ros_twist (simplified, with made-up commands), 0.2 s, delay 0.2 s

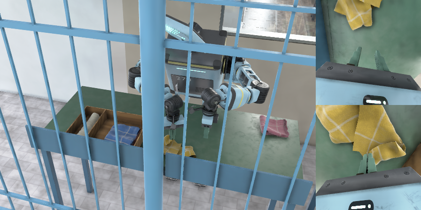R 595 -5 48, 1 0 -100, 47 -88 1, 2. L 599 168 119, 0 -1 -100, -100 0 0, 40. Base. Camera 1874 280 1170, -79 -22 -58, -27 96 0

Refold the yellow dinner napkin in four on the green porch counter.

right_twist: {linear: {x: -0.023, y: -0.023, z: 0.026}, angular: {x: 0.00, y: 0.00, z: 0.43}}
right_gripper: {position: 0.000}
left_twist: {linear: {x: 0.000, y: -0.005, z: -0.005}, angular: {x: 0.00, y: 0.00, z: 0.00}}
left_gripper: {position: 0.040}
cmd_vel: {linear: {x: 0.000, y: 0.000}, angular: {z: 0.00}}
